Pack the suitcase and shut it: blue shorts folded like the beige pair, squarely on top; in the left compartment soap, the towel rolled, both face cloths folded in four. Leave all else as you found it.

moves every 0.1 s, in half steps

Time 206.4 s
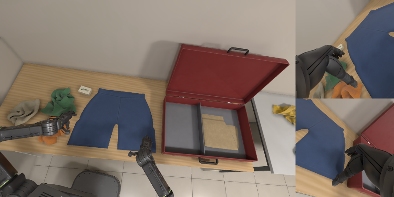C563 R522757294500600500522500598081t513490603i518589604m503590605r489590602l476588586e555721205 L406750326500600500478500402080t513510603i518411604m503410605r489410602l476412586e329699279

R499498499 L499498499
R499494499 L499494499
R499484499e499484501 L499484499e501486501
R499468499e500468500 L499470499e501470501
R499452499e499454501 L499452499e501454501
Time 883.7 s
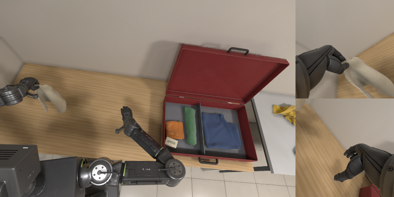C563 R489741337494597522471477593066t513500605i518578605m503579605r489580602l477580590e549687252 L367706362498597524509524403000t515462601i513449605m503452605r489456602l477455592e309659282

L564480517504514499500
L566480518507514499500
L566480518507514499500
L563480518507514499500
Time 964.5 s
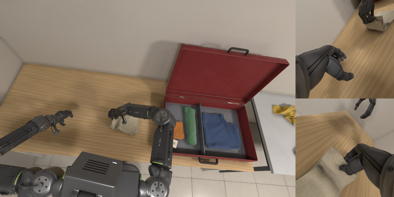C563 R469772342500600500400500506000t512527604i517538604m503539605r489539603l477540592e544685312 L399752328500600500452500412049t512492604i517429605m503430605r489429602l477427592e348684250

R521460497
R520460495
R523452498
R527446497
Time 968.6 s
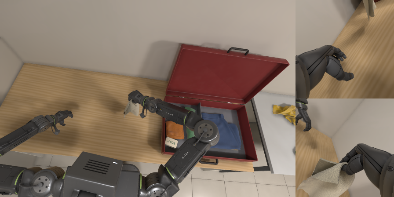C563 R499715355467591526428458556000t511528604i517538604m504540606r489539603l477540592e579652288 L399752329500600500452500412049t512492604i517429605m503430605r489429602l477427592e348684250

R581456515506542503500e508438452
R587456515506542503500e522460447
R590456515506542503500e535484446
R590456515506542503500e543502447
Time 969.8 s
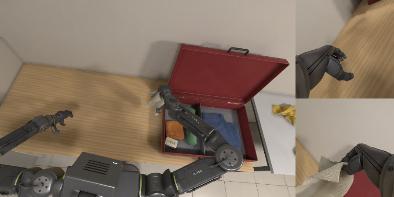C563 R541696362488587548479451584000t511529603i517538604m503541607r489539603l477540592e595649264 L399752328500600500452500412049t512492604i517429605m503430605r489429602l477427592e348684250

R592488494497524500500e533540459
R590490491497522500500e533548459
R590492491497522500500e530552462
R590494491496522498500e527554464
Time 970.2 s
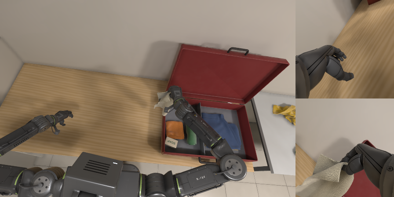C563 R556695361494588547490452587000t511529603i517538604m503541607r489539603l477540592e600656257 L399752328500600500452500412049t512492604i517429605m503430605r489429602l477427592e348684250

R591492492496524498500e524556467
R587494491496524498500e521554470
R584494491496522498500e517548474
R574496492493516498500e512538481
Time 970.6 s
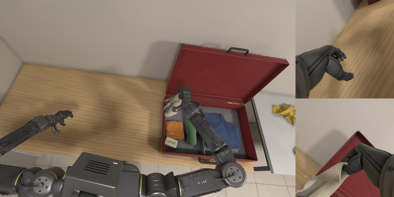C563 R570694360500589545500455589000t511529603i517538604m503541607r489539603l477540592e604665251 L399752328500600500453500412049t512492604i517429605m503430605r489429602l477427592e348684250

R565498491490510498500e506524489
R556500492489506500500e503516494
R548502493487504501500e503514494
R546504493487504501500e501512499
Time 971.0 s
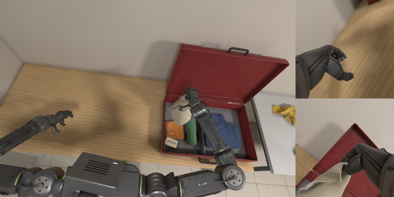C563 R580694359501592540504460592000t511529603i517538604m503541607r489539603l477540592e605669249 L399752328500600500453500412049t512492604i517429605m503430605r489429602l477427592e348684250

R544502495486504499500e501510501
R544502495486504499500e500502503
R540502493486504499500
R530502494
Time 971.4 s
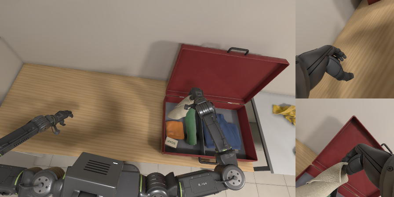C563 R587695358502595532506468595000t511529603i517538604m503541607r489539603l477540592e605670249 L399752328500600500452500412049t512492604i517429605m503430605r489429602l477427592e348684250

hold
hold
hold
hold
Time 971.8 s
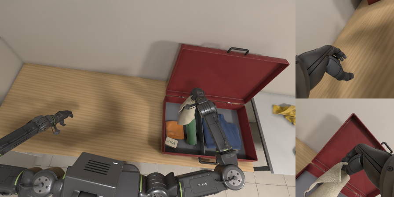C563 R588695357502595531506469595000t511529603i517538604m503541607r489539603l477540592e605670249 L399752328500600500453500412049t512492604i517429605m503430605r489429602l477427592e348684250

hold
hold
hold
hold
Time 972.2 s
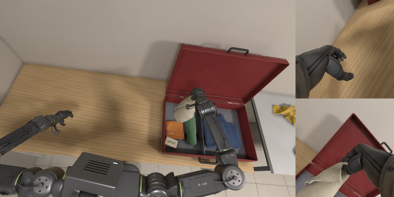C563 R588695357502595531506469595000t511529603i517538604m503541607r489539603l477540592e605670249 L399752328500600500453500412049t512492604i517429605m503430605r489429602l477427592e348684250

hold
hold
hold
hold
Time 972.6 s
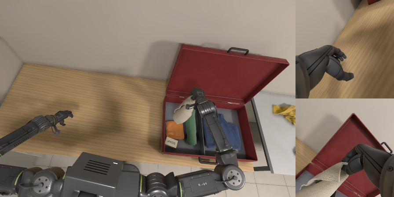C563 R588695357502595531506469595000t511529603i517538604m503541607r489539603l477540592e605670249 L399752328500600500453500412049t512492604i517429605m503430605r489429602l477427592e348684250

hold
hold
hold
hold
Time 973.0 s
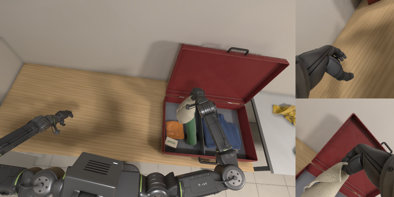C563 R588695357502595531506469595000t511529603i517538604m503541607r489539603l477540592e605670249 L399752328500600500453500412049t512492604i517429605m503430605r489429602l477427592e348684250

hold
hold
hold
hold
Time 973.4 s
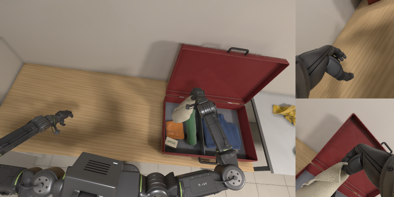C563 R588695357502595531506469595000t511529603i517538604m503541607r489539603l477540592e605670249 L399752328500600500453500412049t512492604i517429605m503430605r489429602l477427592e348684250

hold
hold
hold
hold
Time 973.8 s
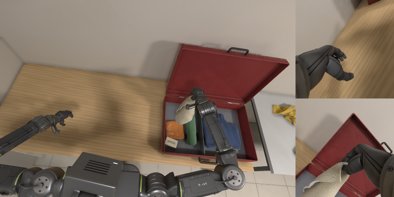C563 R588695357502595531506469595000t511529603i517538604m503541607r489539603l477540592e605670249 L399752328500600500453500412049t512492604i517429605m503430605r489429602l477427592e348684250

hold
hold
hold
hold
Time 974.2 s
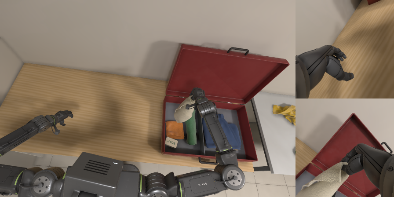C563 R588695357502595531506469595000t511529603i517538604m503541607r489539603l477540592e605670249 L399752328500600500453500412049t512492604i517429605m503430605r489429602l477427592e348684250

hold
hold
hold
hold
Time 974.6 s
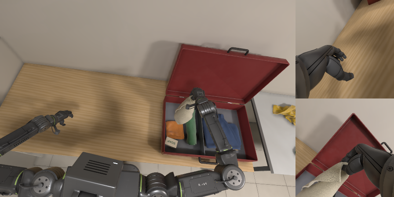C563 R588695357502595531506469595000t511529603i517538604m503541607r489539603l477540592e605670249 L399752328500600500453500412049t512492604i517429605m503430605r489429602l477427592e348684250

hold
hold
hold
hold
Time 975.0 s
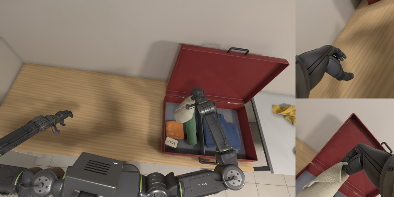C563 R588695357502595531506469595000t511529603i517538604m503541607r489539603l477540592e605670249 L399752328500600500453500412049t512492604i517429605m503430605r489429602l477427592e348684250

hold
hold
hold
hold
